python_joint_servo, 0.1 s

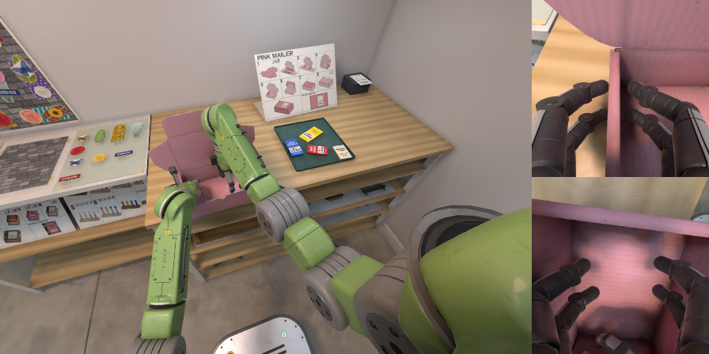R joints -14 26 52 33 124 142 -53, 610 -63 868, 0 0 -100, -98 -20 0, 67, tips 18 -39 146, 18 44 147, -18 46 148, -18 -33 147. L joints -17 -21 59 74 7 -78 130, 628 98 859, 76 2 -65, 3 -100 0, 19, tips 18 15 146, 18 -20 146, -18 -20 146, -18 17 147. Torso joints 617. Base. Head -19 50. Camera 108 -25 1459, 61 -21 -77, -32 -95 0
right.servo_j([-0.250, 0.447, 0.905, 0.572, 2.170, 2.486, -0.926])
right.gripper.move(0.067)
right.move_thumb(0.018, -0.039, 0.146)
right.move_index(0.018, 0.044, 0.147)
right.move_middle(-0.018, 0.046, 0.148)
right.move_ring(-0.018, -0.033, 0.147)
left.servo_j([-0.289, -0.360, 1.035, 1.300, 0.117, -1.355, 2.277])
left.gripper.move(0.019)
left.move_thumb(0.018, 0.015, 0.146)
left.move_index(0.018, -0.020, 0.146)
left.move_middle(-0.018, -0.020, 0.146)
left.move_ring(-0.018, 0.017, 0.147)
torso.move(0.617)
base.move(0.000, 0.000, 0.000)
head.move(-0.329, 0.869)

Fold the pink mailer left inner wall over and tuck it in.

right.servo_j([-0.226, 0.366, 1.097, 0.526, 2.077, 2.607, -1.036])
right.gripper.move(0.091)
right.move_thumb(0.018, -0.059, 0.144)
right.move_index(0.018, 0.049, 0.147)
right.move_middle(-0.018, 0.049, 0.147)
right.move_ring(-0.018, -0.048, 0.147)
left.servo_j([-0.294, -0.370, 1.030, 1.312, 0.103, -1.339, 2.277])
left.gripper.move(0.012)
left.move_thumb(0.018, 0.017, 0.146)
left.move_index(0.018, -0.016, 0.146)
left.move_middle(-0.018, -0.016, 0.146)
left.move_ring(-0.018, 0.016, 0.147)
base.move(0.000, 0.000, 0.001)
head.move(-0.328, 0.869)
